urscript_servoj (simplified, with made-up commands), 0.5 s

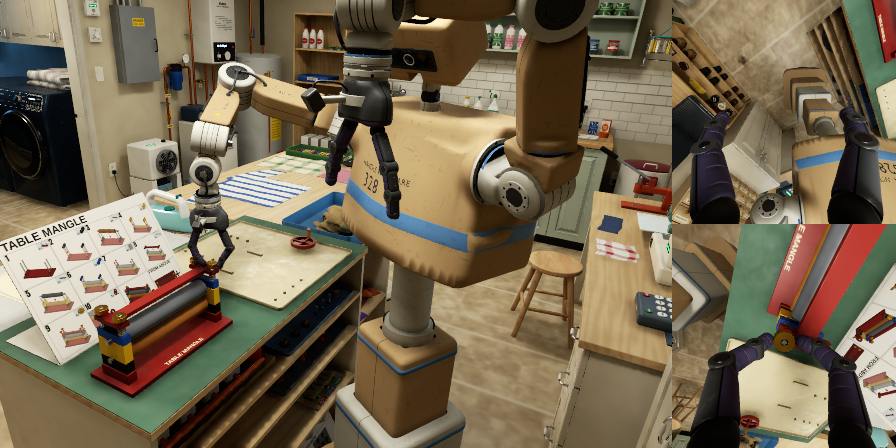R joints 113 36 -131 105 -59 11 -166, 387 -307 181, 0 0 -100, 77 -64 0, 24, tips 0 -20 146, 0 21 147. L joints 164 11 -140 91 -72 71 -123, 340 231 521, 0 0 -100, 0 -100 0, 126, tips 0 75 146, 0 -74 147. Torso joints 688. Base. Camera 704 741 725, -50 -78 -38, -85 53 4
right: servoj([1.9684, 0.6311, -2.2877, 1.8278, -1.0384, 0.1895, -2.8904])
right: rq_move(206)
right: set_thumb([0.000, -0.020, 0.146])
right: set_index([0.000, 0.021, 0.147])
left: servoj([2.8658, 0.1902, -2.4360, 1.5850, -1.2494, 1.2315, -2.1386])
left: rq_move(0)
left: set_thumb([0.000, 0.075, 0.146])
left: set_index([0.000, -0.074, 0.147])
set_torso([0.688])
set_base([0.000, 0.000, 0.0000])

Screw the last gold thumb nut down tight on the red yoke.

right: servoj([1.9267, 0.6584, -2.2126, 1.8218, -1.0990, 0.1656, -2.3951])
right: rq_move(243)
right: set_thumb([0.000, -0.007, 0.141])
right: set_index([0.000, 0.001, 0.139])
